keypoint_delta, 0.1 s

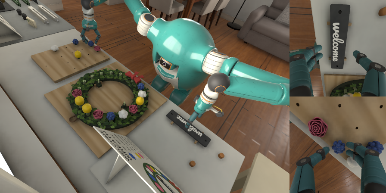R -264 595 981, 0 100 -1, -99 0 -12, 42, tips 0 -30 146, 12 29 147, -12 29 146. L 320 570 407, 1 100 0, -68 1 -73, 80, tips 0 49 146, 12 -48 147, -12 -48 147. Base. Camera 1413, 12 74 67, 99 -16 0

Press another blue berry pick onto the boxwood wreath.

R500508500491499499509499501t500505500i500495500m500496500 L500500500497499497503499503t500500500i500500500m500500500 B500500500
